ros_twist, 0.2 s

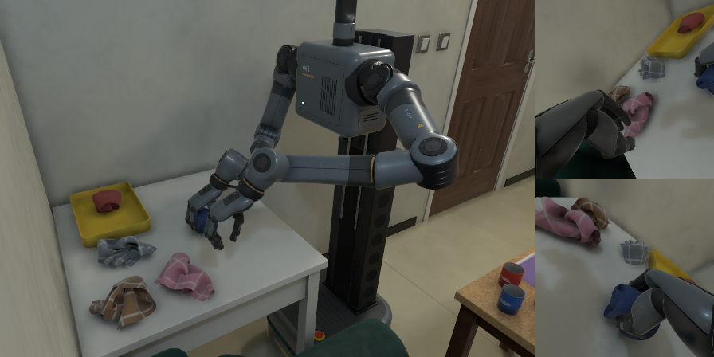R 518 -36 796, 1 0 -100, 99 -15 1, 17, tips 17 30 123, 25 63 125, 6 63 124, -14 58 121. L 546 196 910, 1 0 -100, -97 25 -1, 19, tips 17 -29 123, 25 -65 125, 6 -65 124, -14 -65 121. Base. Camera 859 927 1477, -45 -77 -46, -86 51 0

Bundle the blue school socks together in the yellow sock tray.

right_twist: {linear: {x: 0.000, y: 0.000, z: 0.030}, angular: {x: 0.00, y: 0.00, z: 0.00}}
right_gripper: {position: 0.016}
right_thumb: {thumb_x: 0.000, thumb_y: -0.006, thumb_z: 0.005}
right_index: {index_x: 0.000, index_y: 0.000, index_z: 0.000}
right_middle: {middle_x: 0.000, middle_y: 0.000, middle_z: 0.000}
right_ring: {ring_x: 0.000, ring_y: 0.000, ring_z: 0.000}
left_twist: {linear: {x: 0.000, y: 0.000, z: 0.000}, angular: {x: 0.00, y: 0.00, z: 0.00}}
left_gripper: {position: 0.019}
left_thumb: {thumb_x: 0.000, thumb_y: 0.000, thumb_z: 0.000}
left_index: {index_x: 0.000, index_y: 0.000, index_z: 0.000}
left_middle: {middle_x: 0.000, middle_y: 0.000, middle_z: 0.000}
left_ring: {ring_x: 0.000, ring_y: 0.000, ring_z: 0.000}
cmd_vel: {linear: {x: 0.000, y: 0.000}, angular: {z: 0.00}}
